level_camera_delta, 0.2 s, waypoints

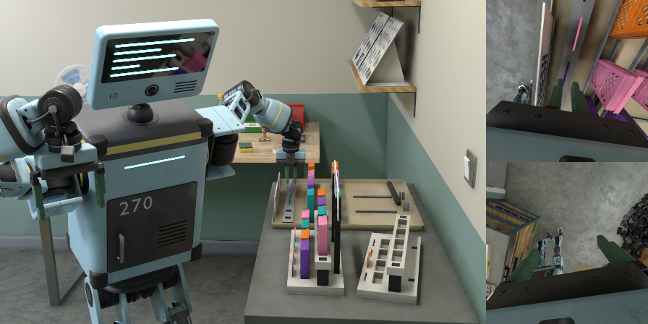R -357 423 1144, -1 100 0, -84 -1 -54, 110. L 166 745 2250, 0 100 0, 99 0 -11, 17. Base. Camera 833, -1 28 96, 100 3 0

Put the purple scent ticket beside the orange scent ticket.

R500500500500500499500 L498505504501500500500 B500500500
